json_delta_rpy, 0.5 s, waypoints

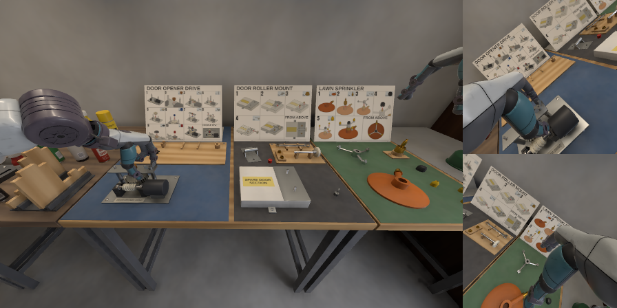R 683 -629 304, 0 0 -100, 100 0 0, 119, tips 21 -14 152, 30 130 154, 6 130 155. L 681 245 103, 4 0 -100, -95 31 -4, 31, tips 21 -24 153, 21 -95 155, 9 -54 93. Base. Head -5 34. Camera 265 -6 431, 82 -7 -57, -8 -100 0

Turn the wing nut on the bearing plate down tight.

{"right": {"position": {"x": -0.1, "y": -0.3, "z": -0.1}, "thumb": {"thumb_x": -0.1, "thumb_y": 0.1, "thumb_z": 0.0}, "middle": {"middle_x": -0.1, "middle_y": 0.0, "middle_z": 0.0}}, "left": {"position": {"x": -17.0, "y": -6.4, "z": 1.2}, "rotation": {"roll": -0.3, "pitch": 0.3, "yaw": -0.6}, "grip": 0.16, "thumb": {"thumb_x": -0.2, "thumb_y": 0.7, "thumb_z": 0.0}, "index": {"index_x": 0.5, "index_y": 7.4, "index_z": -0.8}, "middle": {"middle_x": 0.0, "middle_y": -0.1, "middle_z": -1.2}}, "base": {"forward": 0.0, "left": 0.1, "turn_left": 0.0}, "head": {"pan": -0.2, "tilt": 0.0}}
